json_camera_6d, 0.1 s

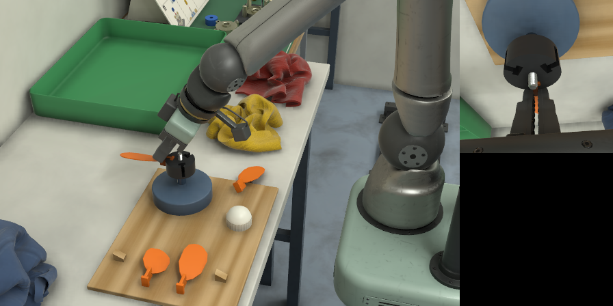R -120 0 1212, -50 60 63, -27 58 -77, 4. Camera 816, -1 -81 -59
{"arm": {"position": [-0.120, 0.000, 1.212], "rotation": [0.821, 0.556, 0.125, -0.275, 0.579, -0.768], "gripper": 0.004}}

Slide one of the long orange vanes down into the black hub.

{"arm": {"position": [-0.120, 0.001, 1.213], "rotation": [0.822, 0.556, 0.126, -0.274, 0.580, -0.767], "gripper": 0.000}}
